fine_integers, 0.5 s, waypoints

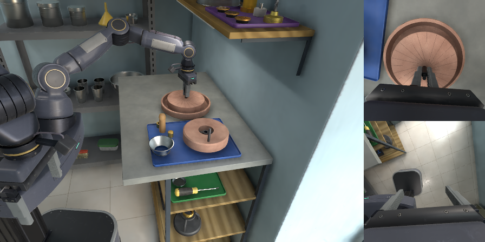R 292 -308 231, 0 0 -100, 0 -100 0, 110. L 569 470 76, 0 0 -100, -48 88 0, 13. Camera 585 -634 653, -2 83 -56, 100 5 3
29158,-30779,23078,31396,-7,-28,11000,56912,46987,7577,7795,-30429,-59,1315

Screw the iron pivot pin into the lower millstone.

29095,-30839,23049,31403,-6,-7,11000,56955,46998,7542,7788,-30427,-69,2815
